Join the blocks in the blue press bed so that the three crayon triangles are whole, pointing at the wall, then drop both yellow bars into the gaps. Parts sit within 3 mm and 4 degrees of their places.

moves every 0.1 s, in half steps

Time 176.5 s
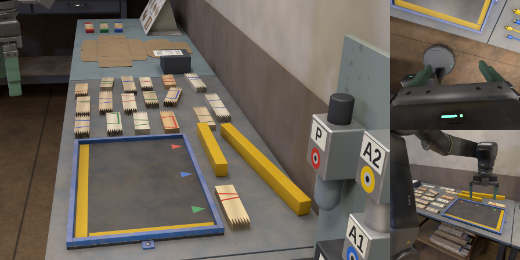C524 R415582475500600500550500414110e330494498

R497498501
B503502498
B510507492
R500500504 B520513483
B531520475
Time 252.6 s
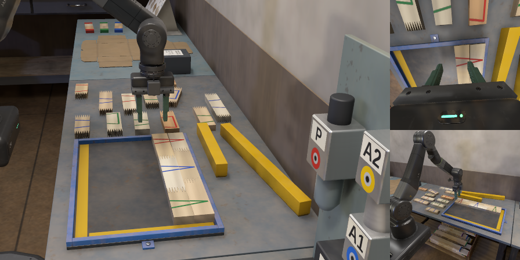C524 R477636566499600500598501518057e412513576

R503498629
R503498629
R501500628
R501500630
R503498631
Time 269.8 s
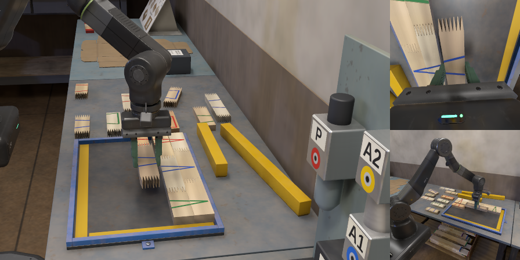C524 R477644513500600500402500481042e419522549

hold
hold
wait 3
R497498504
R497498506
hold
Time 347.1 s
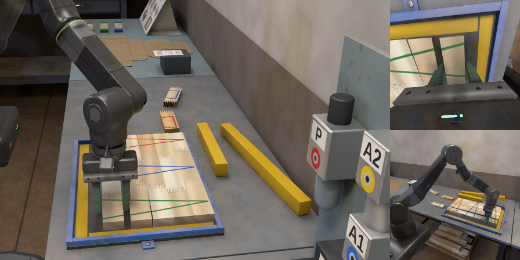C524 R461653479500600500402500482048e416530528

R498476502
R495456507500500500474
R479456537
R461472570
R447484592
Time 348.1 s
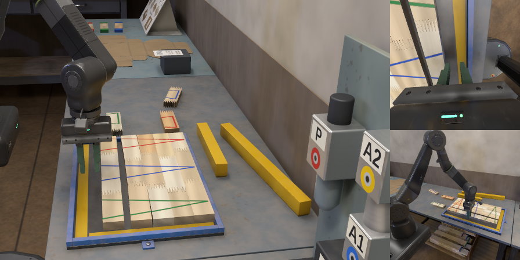C524 R443647510500600500402500482022e405512546

R503538517
R521518508
R527504507
R525500507
R513498504
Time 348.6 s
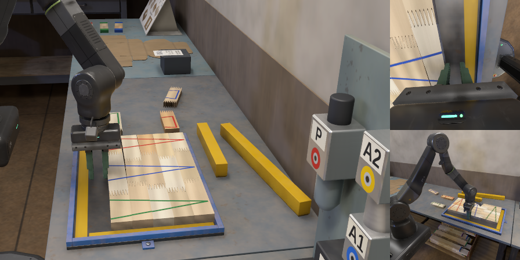C524 R448653513500600500402500482022e411516547

hold
hold
R494496501
R488490500
R488474500
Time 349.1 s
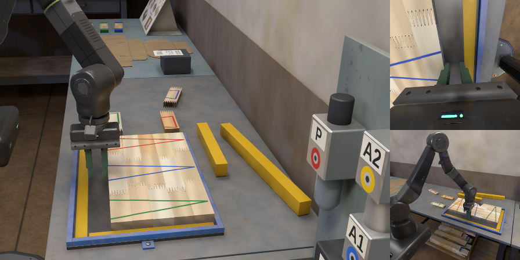C524 R447652513500600500402500482022e410515547

R495454503500500500535
R505430519
R515420541
R529444574
R543476603
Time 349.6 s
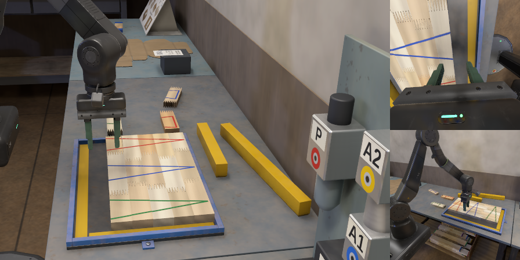C524 R451636524500600500402500482057e401507556

R550496619
R552498621
R550500621
R548500620
R548500618
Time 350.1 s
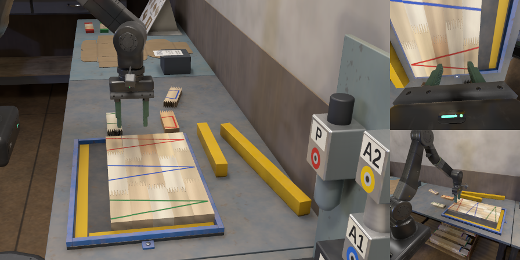C524 R465636557499600500402499482057e405508572

R550498619
R550498619
R550500619
R550500619
R548502616
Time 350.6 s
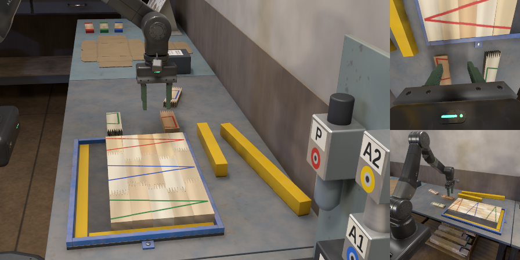C524 R479636589499600500402499482057e411513588

R542514605
R535528588
R521540553
R508540522
R501524504
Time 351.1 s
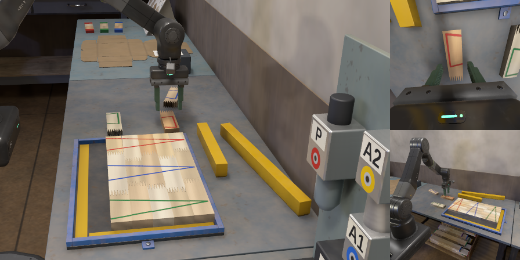C524 R486645605499600500402499482057e418522599

hold
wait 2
R498500498
R499500496
R499500496
R499500496
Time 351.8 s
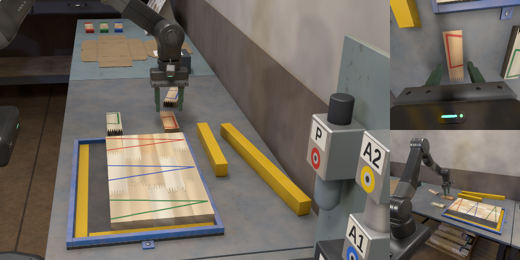C524 R486645604500600500402500482057e419522599

hold
hold
R498520500
R498540502
R498546502
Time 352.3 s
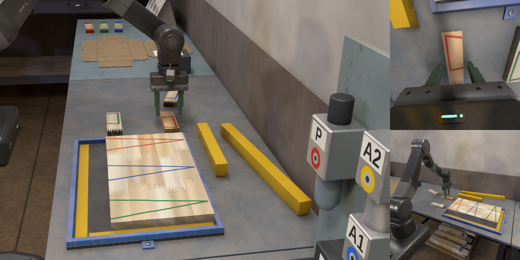C524 R486650604500600500402500482057e421525599

R498536500500500498460
R498520498500500498460
R498508500500500500460
R498502500500500500460
R498500500500500500490
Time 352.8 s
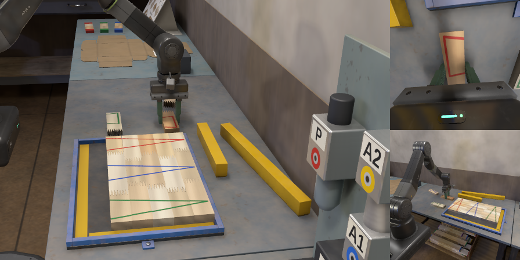C524 R486655604500600500402500482042e424527600

R498500500500500500490
R498500500500500500490
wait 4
R498480500
R496456497
R495428495500494500500
R490414488500486500500
R478432474500462500500
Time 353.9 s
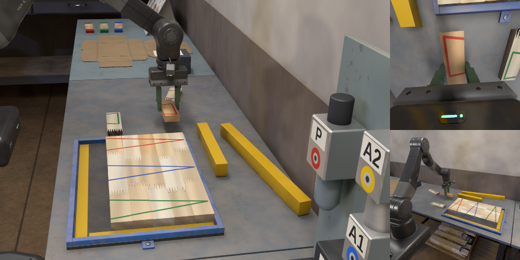C524 R485642603500600500403500477042e417520597

R465462457500438500500
R460486450500426500500
R459494448500424500500
R458498450500424500500
R458498450498426500500
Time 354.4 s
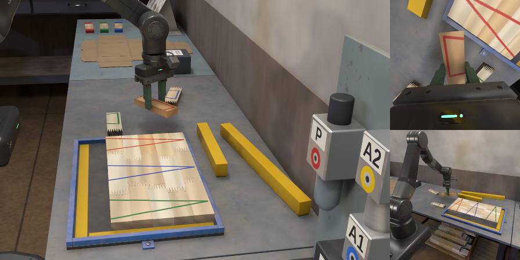C524 R476637592500600501431501427042e409512590

R458500450498424500500
R459500448500424502500
R460498450500424502500
R460498450500424500500
R458498450498424500500
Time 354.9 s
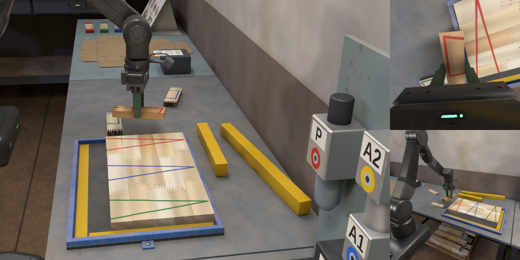C524 R466637579500600500495500400042e404508583

R458498450498426500500
R458498450500426500500
R458498450500424500500
R458500450500424500500
R458498450500424500500
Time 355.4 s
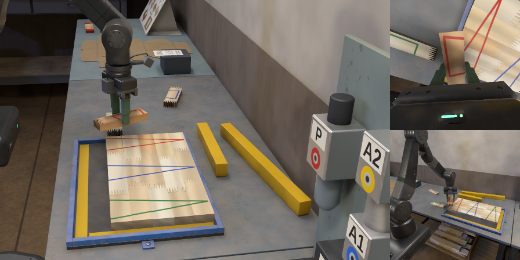C524 R454637564500600500566500425042e399505577

R458498450498424500500
R458498450498424500500
R458498450500424500500
R460500450500426500500
R461512455498430500500
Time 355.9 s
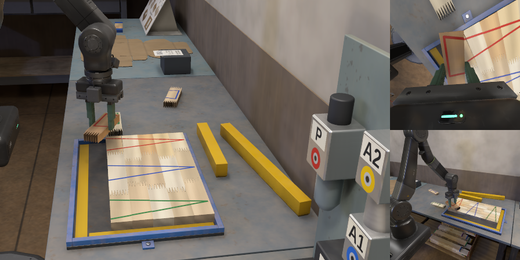C524 R443637550500600501599500485042e395502570

R467524459498436500500
R476532473500458500500
R488534488500480500500
R494522497
R498506502500498500500
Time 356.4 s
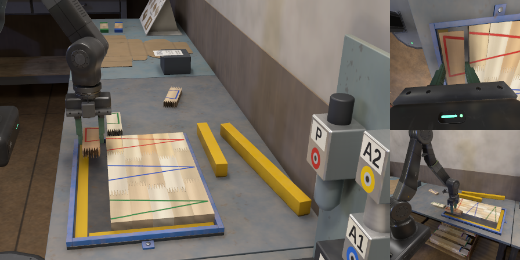C524 R438645544500600500598500518042e399505566

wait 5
R500498502
hold
hold
R498498502
hold
R498506502
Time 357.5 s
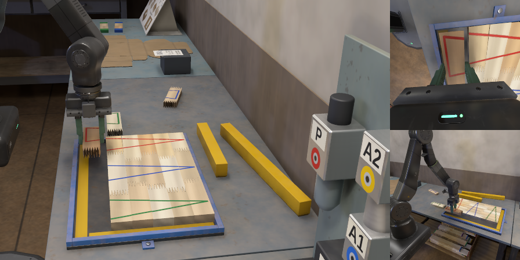C524 R438644544500600500598500518042e399505566

R498522502
R498534502
R498540502
R497532506
R496516513
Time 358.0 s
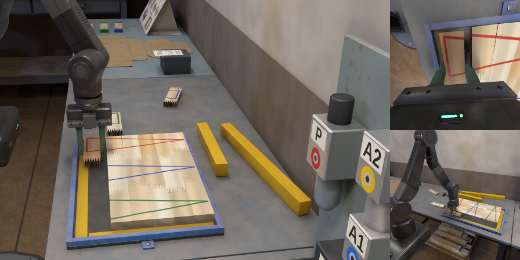C524 R438652544500600500598500518042e407509565

R495502515500500500510
R496500509500500500506
hold
hold
hold
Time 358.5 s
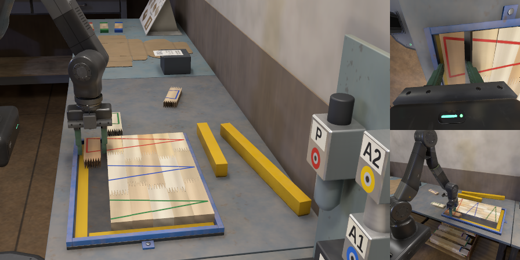C524 R438653546500600500598500518052e407509566

hold
hold
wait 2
R498478502
R499454504500500500509
R503428515
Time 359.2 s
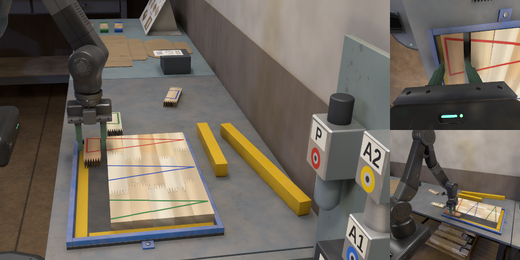C524 R438649547500600500598500518048e403507567

R513418531500502500500
R529440566500506500500
R541472599500508500500
R548492616500508500500
R550498619500508500500
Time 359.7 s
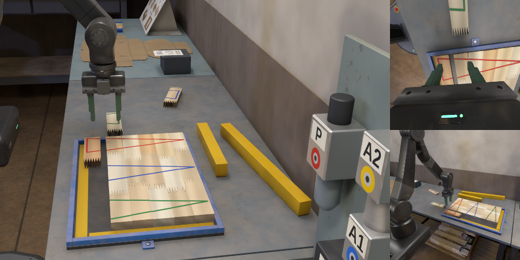C524 R446636566500600500599500513057e394502578

R550500617500508500500
R550502617502510500500
R550502617502510498500
R550500617502508498500
R550500617500508500500
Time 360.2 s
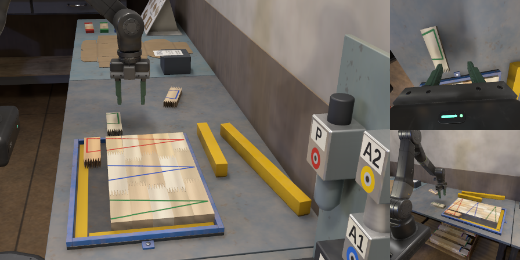C524 R460636597500600500600500505057e400507593

R550500617500508500500
R550500617502508498500
R549498614502508498500
R549500614502510500500
R551500615502510500500
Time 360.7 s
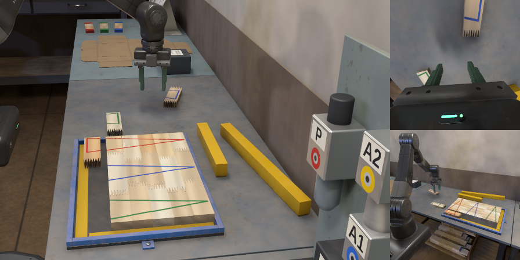C524 R474636629500600500600500497057e407516609

R551500615500508500500
R547500612500508498500
R543514601502508498500
R536528582502506500500
R522540549
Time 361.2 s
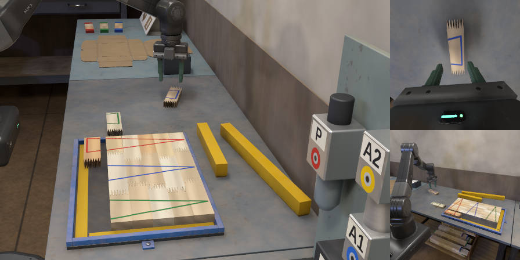C524 R486640657499600499599501490057e415532624

R509540520502502498500
R500522502
R498506498
hold
hold
hold
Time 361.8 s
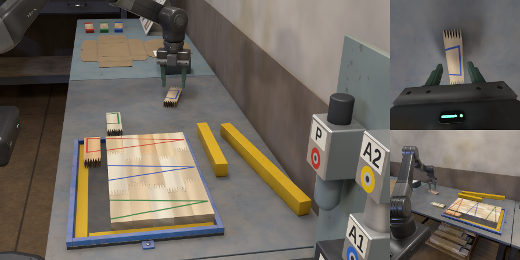C524 R487645660500600500599500489057e417536627

hold
R499498494
hold
hold
hold
R497518493
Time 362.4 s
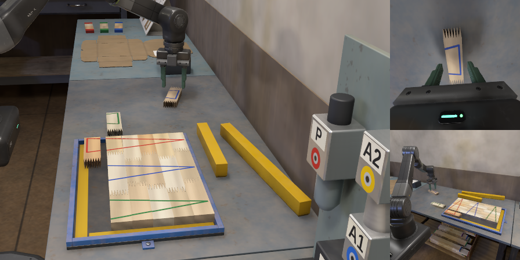C524 R487645660500600500599500489057e417536627

R495538491
R497544491
R497536495500500500460
R496522497500500500460
R498508500500500500460
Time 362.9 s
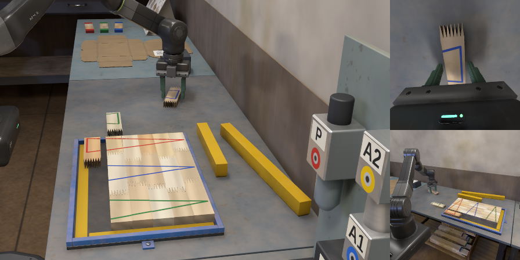C524 R487655659500600500599500489057e419540628

hold
hold
R498498498500500500490
R498498498500500500490
R498498498500500500490
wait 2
R498478498
R499454496
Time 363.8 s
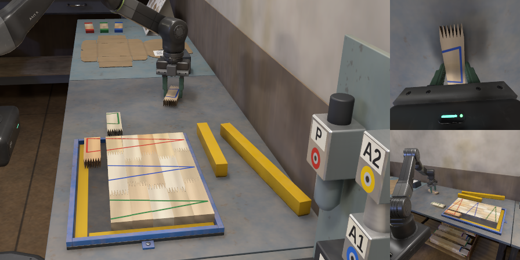C524 R487654659500600500599500489042e419539628

R497424491500502498500
R494412479500510500500
R482432442500532500500
R473464404500552500500
R466486382500560500500
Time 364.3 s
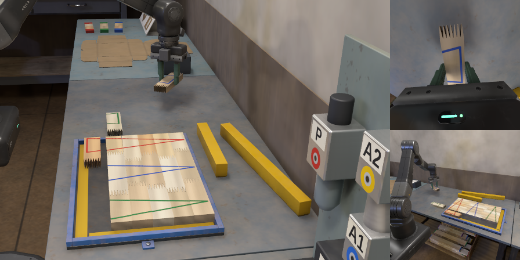C524 R483637644500600500593500462042e413526618

R465494378500564500500
R465498378500564500500
R465498380500564502500
R465498380500564502500
R467498380498564500500
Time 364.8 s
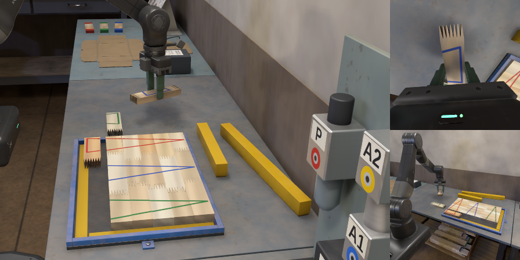C524 R474637611500600500555500416042e408515602

R467498380498564500500
R465498380500562500500
R465498380500562500500
R464500382500564500500
R466500382498564500500
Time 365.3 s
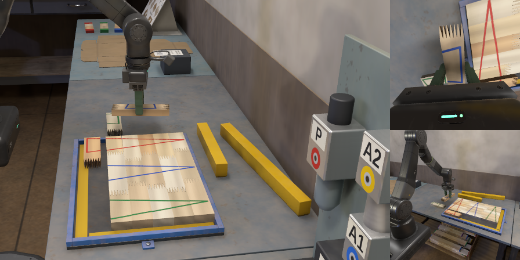C524 R465637579500600501498501400042e405508586

R467498380498564502500
R466498382500564500500
R464498382500564500500
R464498382498562500500
R467498380498562500500
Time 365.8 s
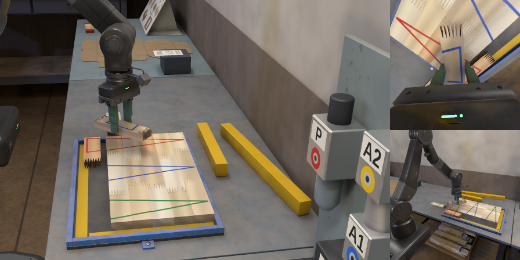C524 R456637547500600500442501419042e402506570

R466498382498564500500
R466498382500564502500
R466498382500564502500
R468500385498562500500
R469510399498554500500
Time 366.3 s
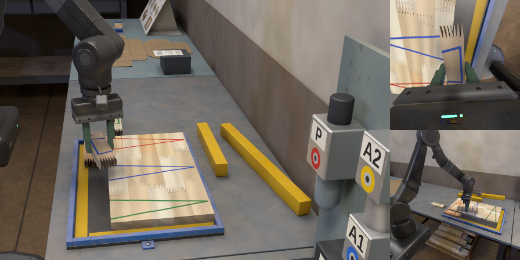C524 R447637516500600501406500465042e400507554

R476522419498542500500
R486532451498526500500
R494534479498512500500
R499522496
R498506502500500500500
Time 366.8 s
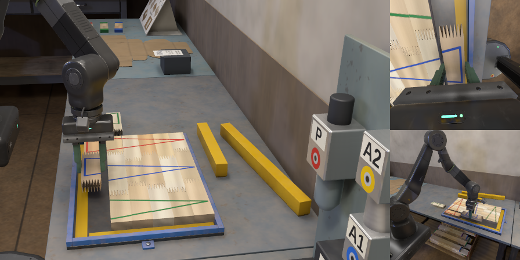C524 R445645506500600500402500482042e404512545

hold
hold
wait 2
R497498504
R499498506
hold
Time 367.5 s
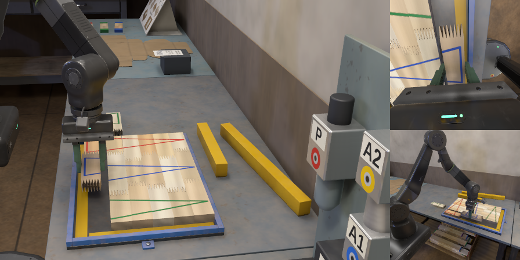C524 R445644507500600500402500482042e404512545

hold
hold
R498518502
R498536502
R497540508
R496534513
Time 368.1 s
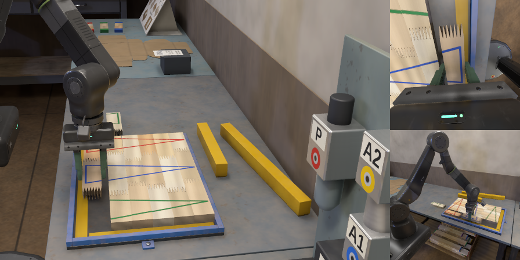C524 R445651507500600500402500481042e408515544

R494520521
R493506527
R493500529
R491500525500500500510
R495500515500500500506
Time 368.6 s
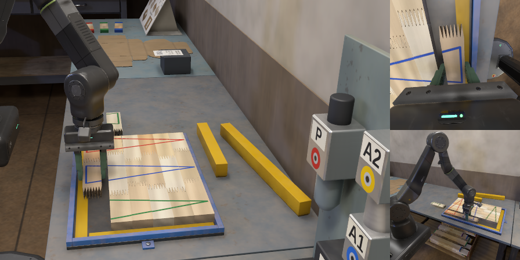C524 R444653513500600500402500481042e409515546

hold
R497500508
hold
hold
hold
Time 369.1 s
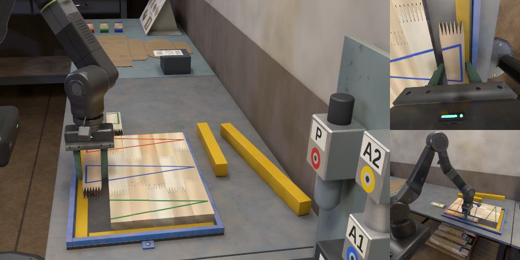C524 R444653514500600500402500481048e409515547

hold
hold
R498476502
R497452504500500500509
R497428516
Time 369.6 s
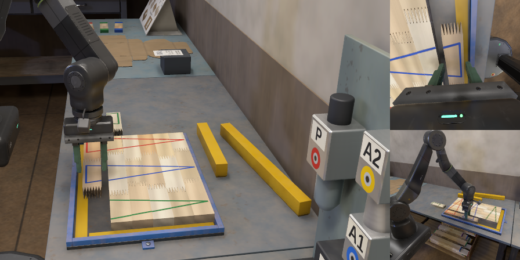C524 R443647514500600500402500481049e406512548

R498418536
R499438575
R501472610
R502492626
R501498628
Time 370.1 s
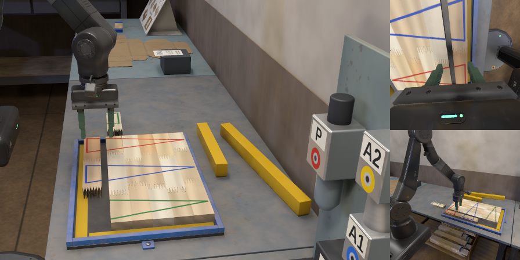C524 R444636535500600500402500481057e396503563

R499500628
R499500630
R501500630
R501500628
R501500628
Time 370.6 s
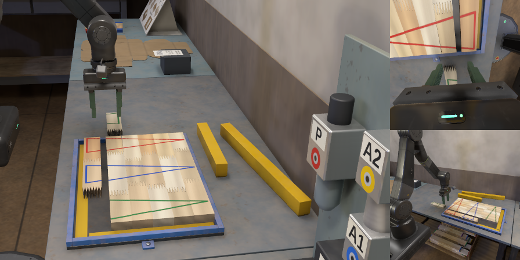C524 R444636573500600499402500481057e393501580

R500502626
R500516614
R501530596
R502540559
R502540525
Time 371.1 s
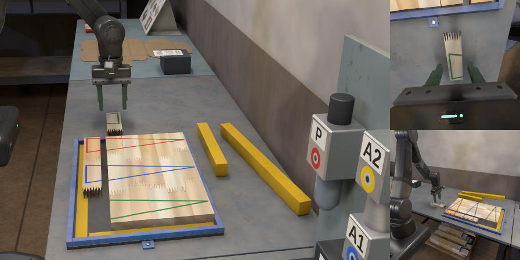C524 R444642596500600499402500481057e395504594

R499526504
hold
hold
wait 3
R498500498
hold
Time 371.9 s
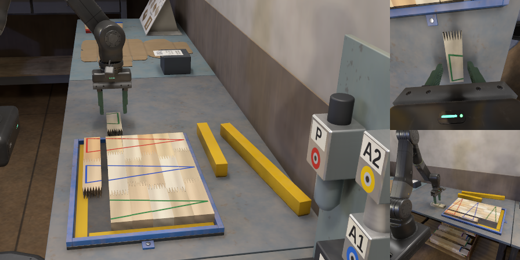C524 R444645597500600500402500481057e398506595

R498500498
hold
hold
R500520500
R500540500
R498546500
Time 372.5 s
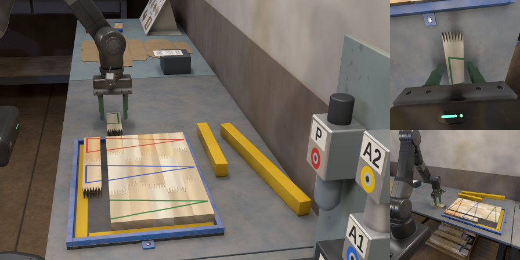C524 R445650597500600500402500481057e402509597

R498538500500500500460
R498522500500500498460
R498508498500500498460
hold
R498500500500500500460
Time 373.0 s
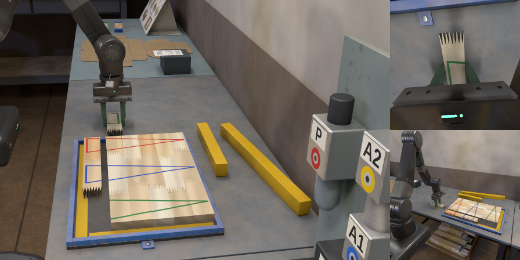C524 R444655597500600500402500481042e406512598

R500500500500500500490
R498500500500500500490
R498500500500500500490
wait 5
R498478500
R498454498
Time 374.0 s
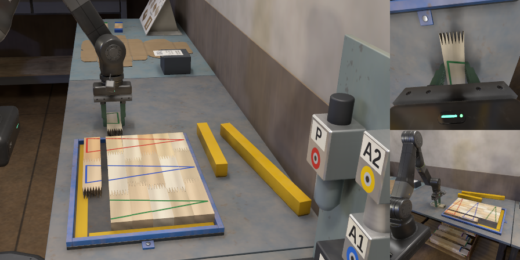C524 R445654597500600500402500481042e405511598

R497426491500496500500
R500414480500486500500
R502434445500460500500
R504466411500438500500
R504490395500426500500
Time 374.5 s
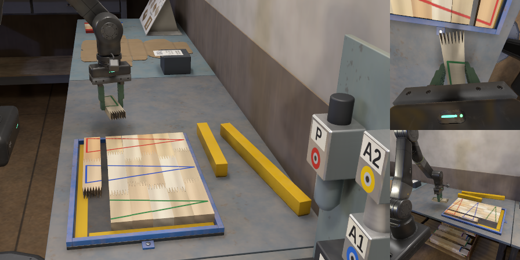C524 R445637586500600500410500456042e393502587

R505498393498424500500
R504500395498422500500
R504500395498422500500
R505500393498424500500
R505500393498424500500
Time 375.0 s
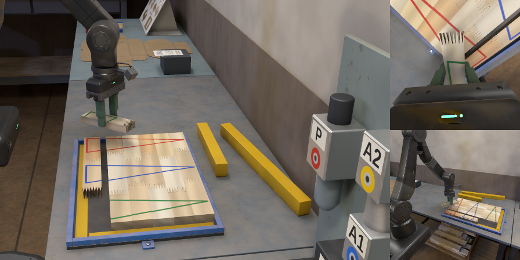C524 R447637558500600501461501408042e396503574

R503500395498422500500
R504498395498422500500
R504498395498424500500
R504500395498424500500
R504500395498422500500
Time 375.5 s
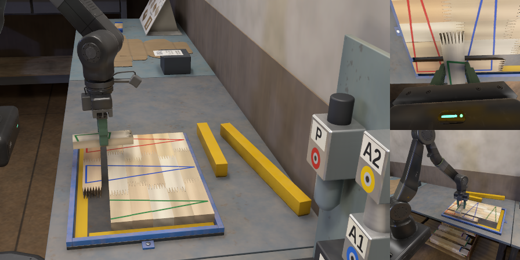C524 R448637529500600501531500405042e399506559

R504500395498422500500
R504500395498422500500
R504498395498424500500
R504498397498424500500
R502498397498422500500
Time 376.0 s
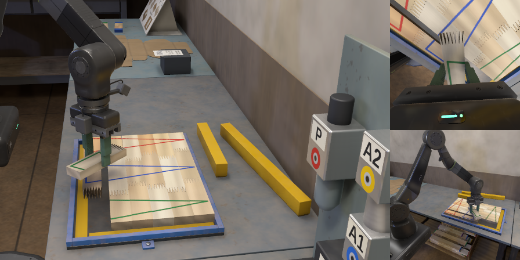C524 R450637501500600500586500448042e403511544

R504498397500422500500
R504500399500424500500
R502510409498432500500
R501520425498444500500
R502532456498464500500
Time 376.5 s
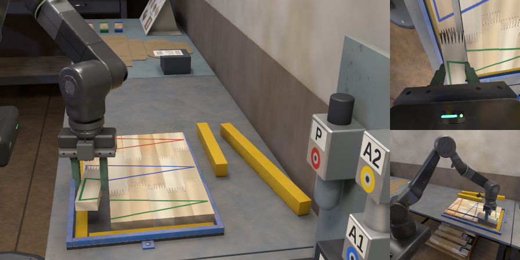C524 R451640475500600500599500510042e406520529

R499534482498482500500
R499522496
hold
R498498502500500498500
hold
